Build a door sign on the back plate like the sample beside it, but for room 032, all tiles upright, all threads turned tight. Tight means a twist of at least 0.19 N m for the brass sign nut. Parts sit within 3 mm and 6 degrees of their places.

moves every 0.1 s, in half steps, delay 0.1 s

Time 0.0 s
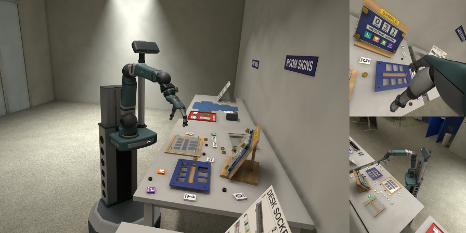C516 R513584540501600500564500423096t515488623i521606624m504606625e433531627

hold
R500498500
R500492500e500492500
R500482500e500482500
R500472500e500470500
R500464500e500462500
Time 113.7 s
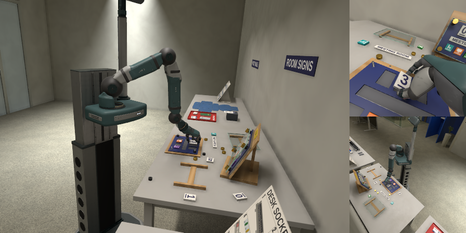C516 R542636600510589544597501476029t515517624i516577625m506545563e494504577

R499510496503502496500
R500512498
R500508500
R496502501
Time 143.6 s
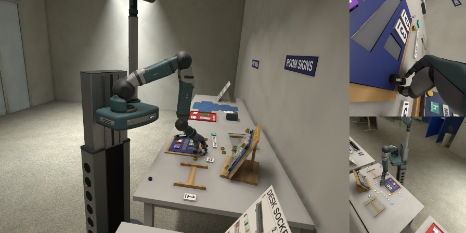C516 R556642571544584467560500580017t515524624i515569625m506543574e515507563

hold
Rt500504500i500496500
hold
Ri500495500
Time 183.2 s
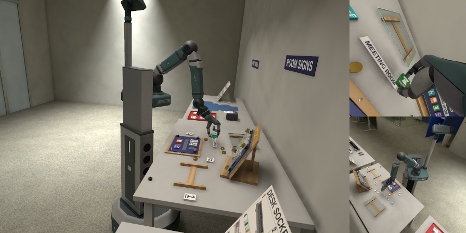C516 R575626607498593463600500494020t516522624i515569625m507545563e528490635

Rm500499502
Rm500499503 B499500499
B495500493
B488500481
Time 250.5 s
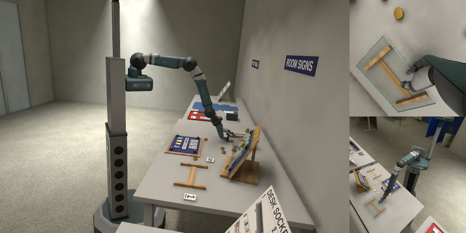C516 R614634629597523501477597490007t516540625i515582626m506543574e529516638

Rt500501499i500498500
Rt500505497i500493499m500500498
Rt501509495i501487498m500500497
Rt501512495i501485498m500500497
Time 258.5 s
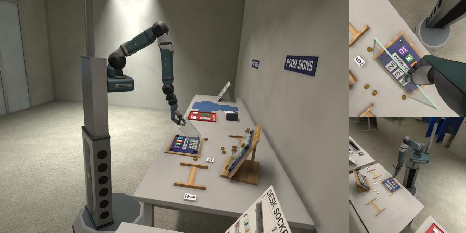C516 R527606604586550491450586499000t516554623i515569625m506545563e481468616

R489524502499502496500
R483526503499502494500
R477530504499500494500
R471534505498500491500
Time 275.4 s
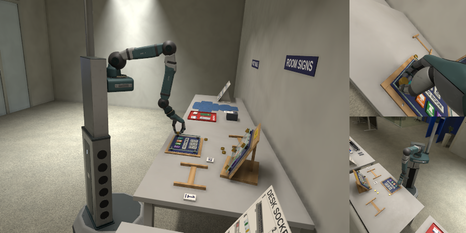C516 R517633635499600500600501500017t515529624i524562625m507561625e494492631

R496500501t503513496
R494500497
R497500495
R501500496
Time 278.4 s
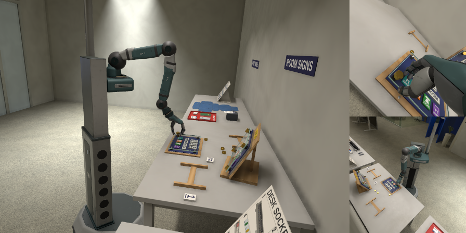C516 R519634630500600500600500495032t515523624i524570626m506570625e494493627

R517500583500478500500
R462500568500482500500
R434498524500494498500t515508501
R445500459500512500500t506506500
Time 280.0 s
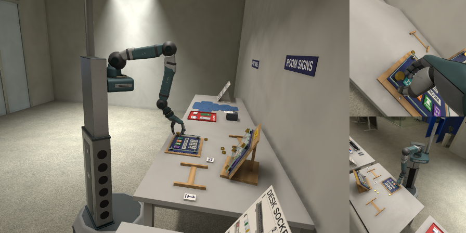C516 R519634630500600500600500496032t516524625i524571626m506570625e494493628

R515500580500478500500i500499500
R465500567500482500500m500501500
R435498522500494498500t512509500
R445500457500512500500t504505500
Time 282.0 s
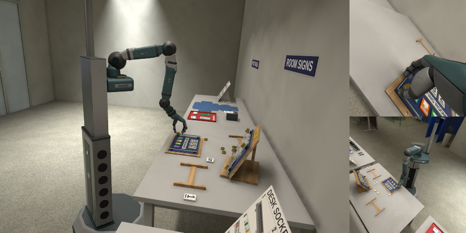C516 R515634641500600499600500506033t515522624i524570625m506570625e494493635

R485500418502524500500t501501500
R532502431m498492498
R562502473500506502500
R552500538500488500500t499500500m500499500
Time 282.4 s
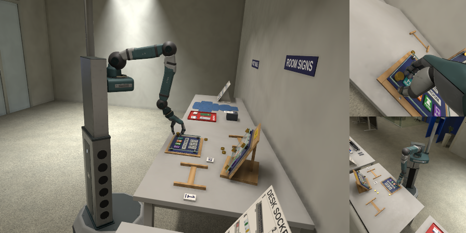C516 R519634630500600500600500495032t516523624i524570625m506570625e494493628

R515500580500478500500
R465498567500482500500
R437498522500494498500t511509500
R445500457500512498500
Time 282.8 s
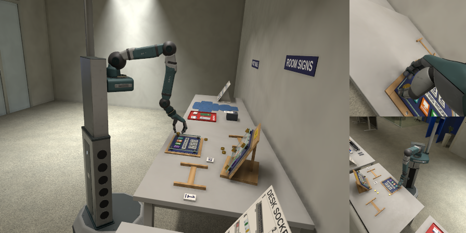C516 R515634641500600499600500506033t514522624i524570625m506570625e494493636

R483500417502524500500t501501500
R532502431502520502500
R562502473500506502500m499494498
R554500539498488500500m500499499
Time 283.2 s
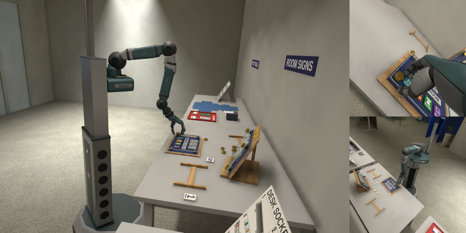C516 R519634630500600500600500495032t516523624i524571625m506570625e494493628

R515500580498478500500
R463500566500482500500m500501501
R437498522500496498500t512509500
R447500459502512500500t504505500
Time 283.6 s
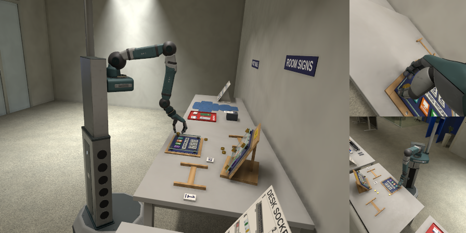C516 R515634641500600499600500506033t515522624i524570625m506571625e494493635

R485500418502524500500t500501500
R532502429m499492498
R560502473500506500500
R552500538500488500500
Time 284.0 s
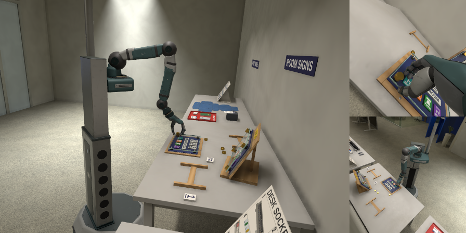C516 R519634630500600500600500495032t515523624i524570625m506570625e494493628

R517500581500478500500m500501500
R465500567500482500500m500501500
R437498522500494498500t512509500
R445500457500512500500
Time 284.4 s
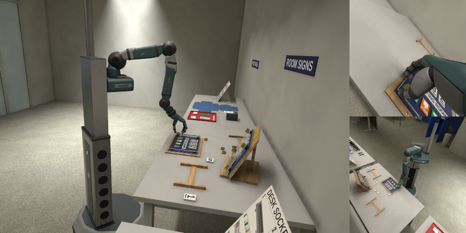C516 R515634641500600499600500506033t515522624i524570625m506571625e494494635

R483500417502524500500t501502500
R532502431t499500500m499492498
R562502473500506502500
R554500539500488500500
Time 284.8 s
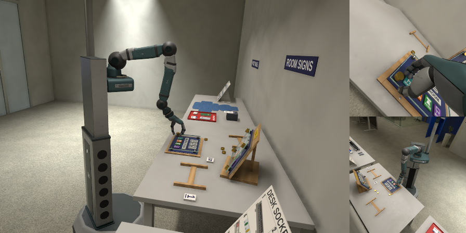C516 R519634630500600500600500495032t516524624i524571625m507570625e494493628

R515500580500478500500
R463500566500482500500
R435498522500494498500t515508501m500500501
R447500459500512498500t506505500
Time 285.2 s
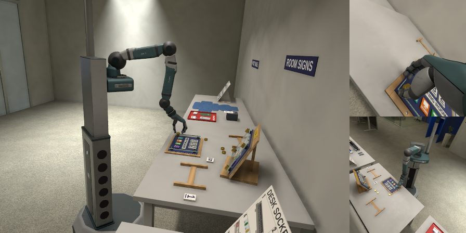C516 R515634641500600499600500506033t515522624i524570625m507570625e494494635

R485500418502524500500t501502500
R532502429502520502500t499500500m498493498
R560502473500506502500m499494498
R554500539500488500500m500499500
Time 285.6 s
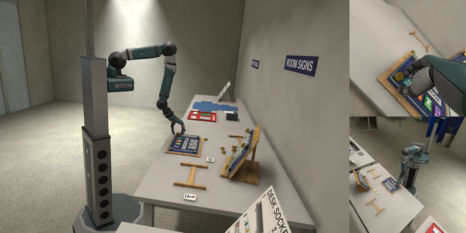C516 R519634630500600500600500495032t516523625i524571625m506570625e494494628

R520500577500480500500
R485500544500488500500m500501500
R469498492500504498500t516508501
R475500471t509509499
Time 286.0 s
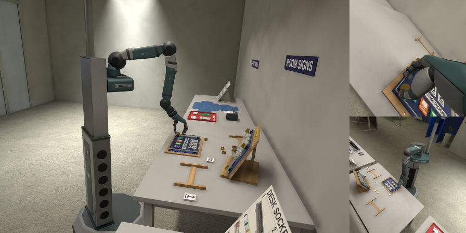C516 R519634637500600500600500502034t514521625i524570625m506570625e494493633

Rt502503500
Rt499500500
R498500502
R500496500t498497500i500502500m500502500
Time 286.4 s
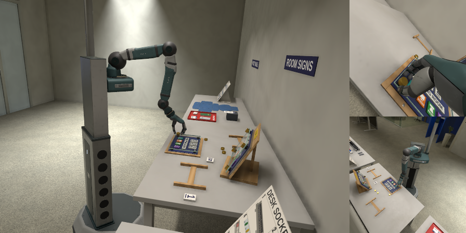C516 R517634635500600500600500501031t516524624i524570625m506571625e495494632

R514480492500502500500
R533464488500504500500i500502500
R561470479500506500500t500499500
R585484470500508500500
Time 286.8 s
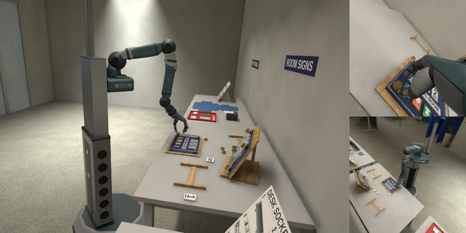C516 R523629633500600500600500498036t515521624i524572625m506572625e493489630

R599496462500508500500
R602498458500508500500
R598500454500508500500
R595500451500508500500
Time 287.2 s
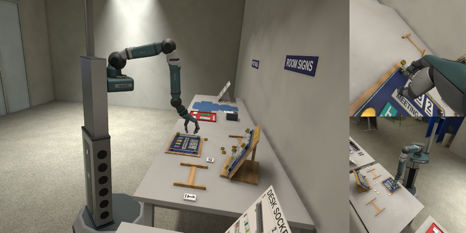C516 R544629625500600500600500492036t515521624i524572625m506572625e493491625

R596500447500508500500
R594500445500510500500
R593498440500510498500
R589498438500508498500
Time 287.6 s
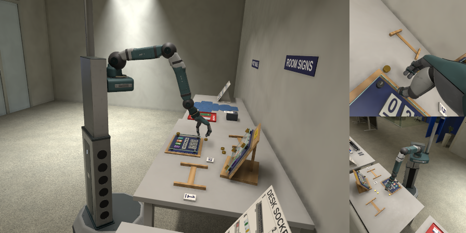C516 R563629614499600500599501486036t515521624i524572625m506573625e495498620

R587500437498508498500
R586502435500508500500
R584506433500508500500
R578510435500508498500
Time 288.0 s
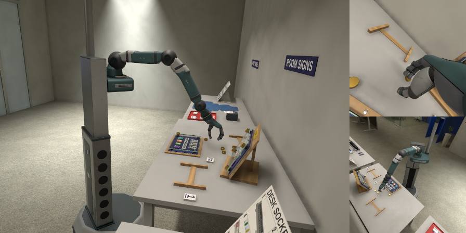C516 R581629601498600500598502480036t515521624i524572625m506573625e496510614

R554526451
R530538471498504498500
R512530488
R505512497
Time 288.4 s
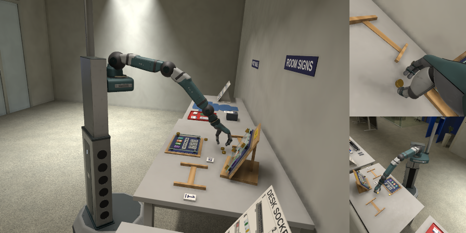C516 R589635594499600500597501477036t515521624i524572625m506573625e495525612

hold
hold
hold
R502512498
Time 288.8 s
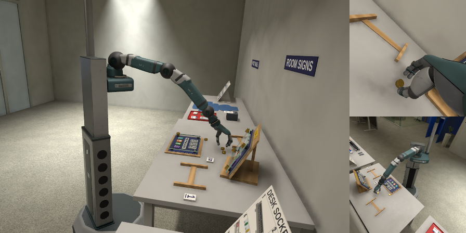C516 R589636594500600500597500477036t515521624i524572625m506573625e495526612

R502526498
R500532498
R500526500
R500516500
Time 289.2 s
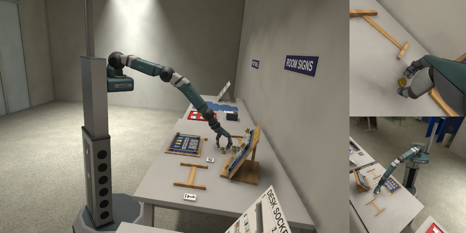C516 R589641594499600500597501477036t515521624i524572625m506573625e493533612

hold
hold
hold
Rt500505500i500495500m500495500
hold
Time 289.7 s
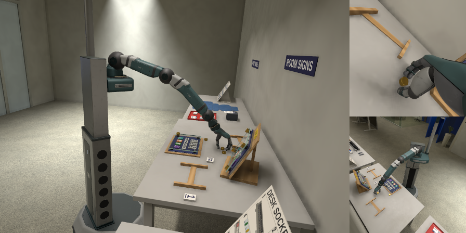C516 R589642594500600500597500477034t515522624i524571625m506572625e493534612

Rt500505500i500495500m500495500
Rt500505500i500495500m500495500
Rt500504500i500495500m500495500
Rt500504500i500495500m500495500
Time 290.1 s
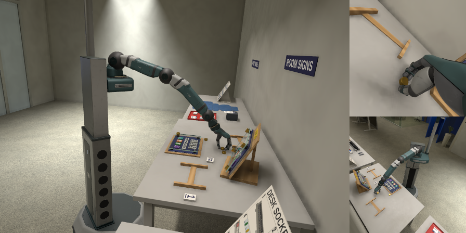C516 R589642594500600500597500477021t515528625i524565626m506565625e493534612

Rt500499500i500499500m500495500
Rt500501500i500499500m500499500
Rt500506498i500497499m500499499
Rt501511497i499495498m500498498
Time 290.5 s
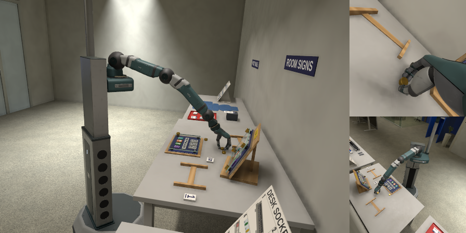C516 R589642594500600500597500477020t515528625i524563626m506563625e493534612

R498486500
R498458500i499495499m500496499
R478446488500502498500m500496499
R441458470500506500500i499494499
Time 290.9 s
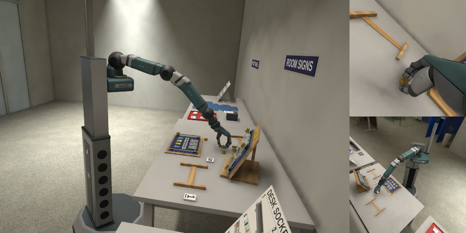C516 R588635593500600500597500477018t515530624i524563626m506563625e495524611

R410476458500510500500
R399488454500512500500t501510498m500495498
R396496458500512502500t501511497i499493498
R395498462502512502500
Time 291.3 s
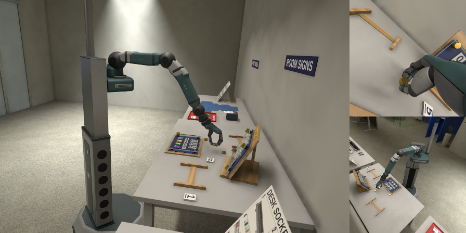C516 R568632585501600500595499469018t515530624i524563626m507562625e493506605

R393498463502514502500
R390498467500514502500
R390498471500512502500
R389498475500512502500
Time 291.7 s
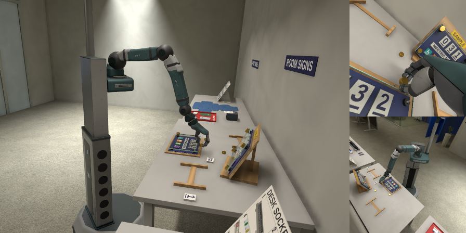C516 R546631578501600500592500461017t515530624i524563626m507562625e489497599

R390496479500514500500
R389496483500514500500
R388498489500512502500
R387498493500512502500
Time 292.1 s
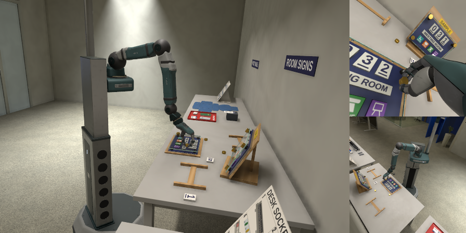C516 R524631575501600500588499452017t515530624i524563626m507562625e484491592

R395498496500512502500
R413498498500512500500
R439498499500508500500
R469500500
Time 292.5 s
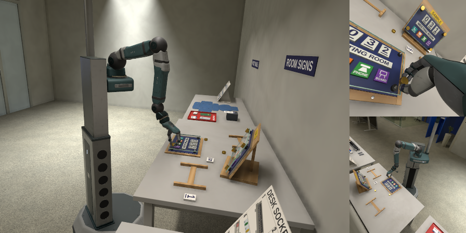C516 R506630575501600500584499446017t515530624i524563626m507562625e480490587

hold
R500500500502500502500
hold
R500500498
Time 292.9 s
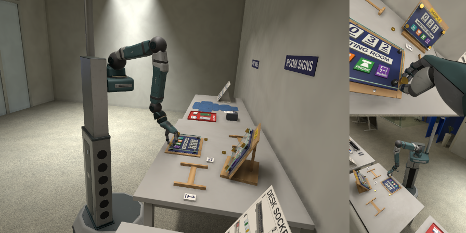C516 R505630575500600500584500445017t515530624i524563626m507562625e480489587

hold
R500500500
R502500502
R504504509500498500500
R507510516500496500500
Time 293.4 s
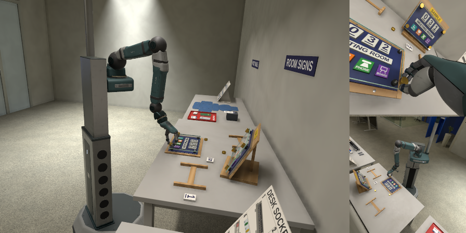C516 R505631575500600500584500446017t515530624i524563626m507562625e480490587

R507512516500496500500
R506512509
R504510503
hold
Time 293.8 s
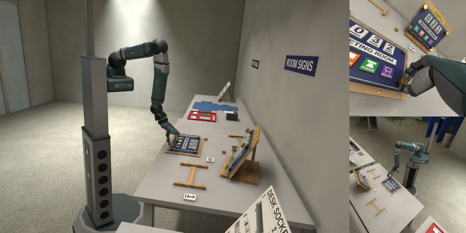C516 R507633577500600500585500447017t515530624i524563626m507562625e482492588

R500502498
hold
R502500500
R501500504500498500500
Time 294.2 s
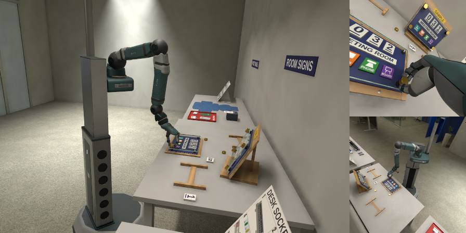C516 R507633577500600500585500447017t515530624i524563626m507562625e482492588

R499500504
R495500503
R496500499
R496500497500502498500
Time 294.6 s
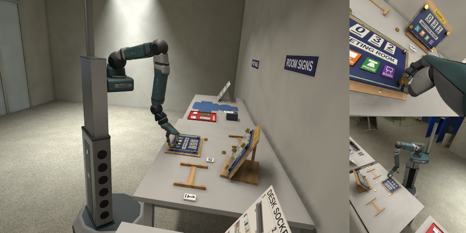C516 R506633578500600500585500448017t515530624i524563626m507562625e482492588

R499500496
R503500496
R502502498
R502502502
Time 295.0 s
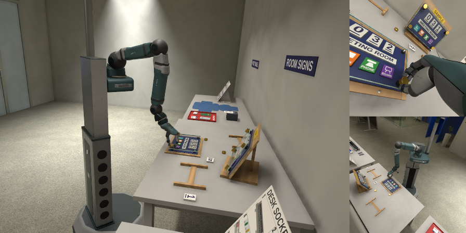C516 R506634577500600500585500447017t515530624i524563626m507561625e482493588

R500502502t502511498
R500502500
hold
hold
Rt502509497i499494498m500498499
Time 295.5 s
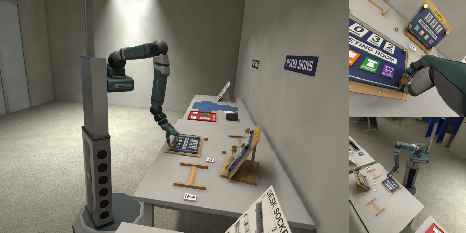C516 R506634577501600500585500447017t515529624i524563626m507561624e482493588

Rt501503500i500498500m500499500
Rt500499500i500501500m500501500
Rt500497500i500503500m500503500
Rt500495500i500505500m500505500
Rt500494499i499508499m500509500
Rt500496500i499505500m500507501
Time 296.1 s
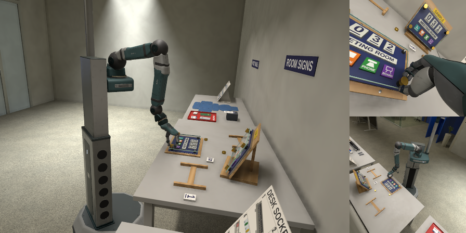C516 R506634577500600500585500447028t515524625i524568626m507566625e482493588

Rt501499500
hold
Ri500499500
hold
R500498500
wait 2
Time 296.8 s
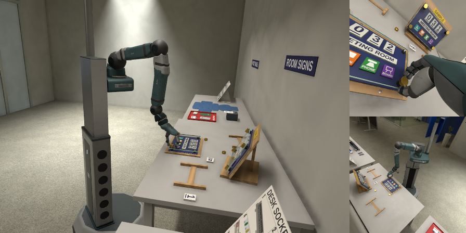C516 R507634577500600500585500447032t515523625i524570626m507571625e482493588

hold
R473500491500504502500
R457498482500508502500
R492498468
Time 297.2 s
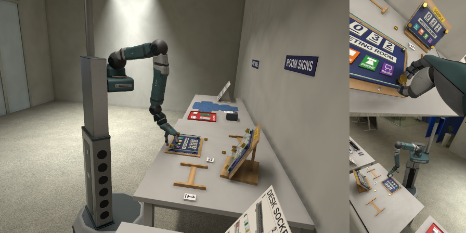C516 R502634576500600500583500445033t515523625i524573626m507571625e481493586

R543500467500500500500
R569500511500488500500
R557500562500480500500
R505500578500482500500
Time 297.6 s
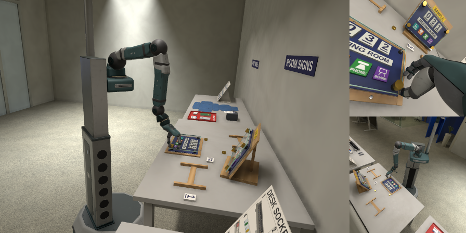C516 R511634577499600500587501450041t505514624i524570626m507571625e483493590

R459498555500494498500t512510500
R432500493500512500500
R443500436500524498500t501502500
R492502423t499500500m498494498
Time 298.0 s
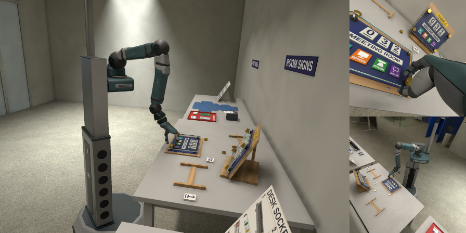C516 R503634579500600500585500447037t516524624i525576626m507576627e482493587

R539500444500506502500m499493498
R566498507500490502500m500498500
R555500562500480500500
R504500576500484500500m500501500
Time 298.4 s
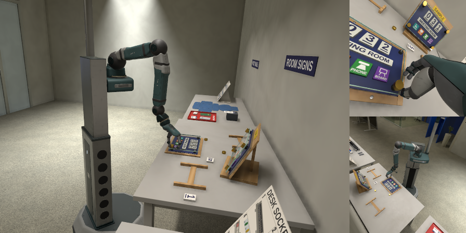C516 R511634578499600500587501450041t505514624i524570626m506570625e483493590

R457500553t513510500
R432500491500512500500t505505500
R443500436500522498500t501501500
R492500425500518500500t499500500m499493499
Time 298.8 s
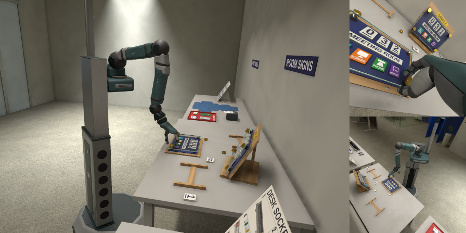C516 R503634578500600500585500447037t517524625i525576626m507575626e482493587

R539500446500506500500m499494499
R566498507500490500500t499500500m500499500
R555502562500480502500
R506500574500482500500
